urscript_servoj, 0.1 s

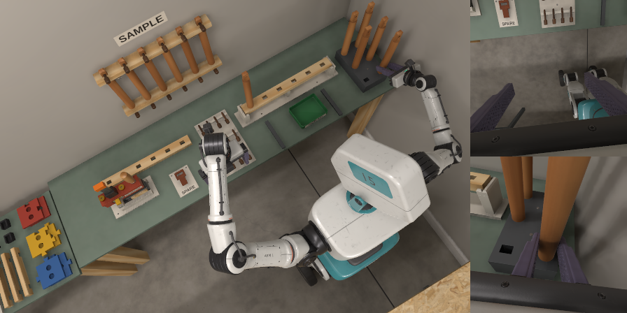R joints -6 45 27 90 63 -51 -23, 530 -582 104, 82 -2 -57, -2 -100 0, 31. L joints -15 139 43 86 138 -106 30, 382 302 485, 0 0 -100, 0 -100 0, 128. Torso joints 388. Base. Camera 13 348 1631, 33 -8 -94, -53 -84 -12
servoj([-0.1096, 0.7836, 0.4768, 1.5776, 1.0941, -0.8945, -0.3969]) # right
rq_move(193) # right
servoj([-0.2685, 2.4330, 0.7557, 1.5061, 2.4131, -1.8587, 0.5216]) # left
rq_move(0) # left
set_torso([0.388])
set_base([0.000, 0.000, 0.0000])

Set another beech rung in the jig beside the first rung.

servoj([-0.1052, 0.8300, 0.5070, 1.6335, 1.0935, -0.9581, -0.3282]) # right
rq_move(254) # right
servoj([-0.2680, 2.4320, 0.7554, 1.5070, 2.4127, -1.8585, 0.5216]) # left
set_base([0.000, 0.000, 0.0001])
